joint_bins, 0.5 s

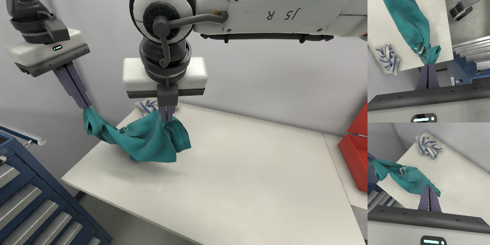R joints 117 11 -92 99 -89 83 -99, 469 42 1007, 44 9 -90, 14 -99 -3, 3. L joints 112 46 -91 85 99 -101 -77, 523 273 1009, 12 0 -99, -88 47 -10, 2. Torso joints 270. Base. Head 0 40. Camera 155 0 1248, 76 0 -64, 0 -100 0

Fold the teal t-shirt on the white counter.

151 144 139 130 143 154 148 9 144 113 139 106 142 124 136 0 128 128 128 128 128 128
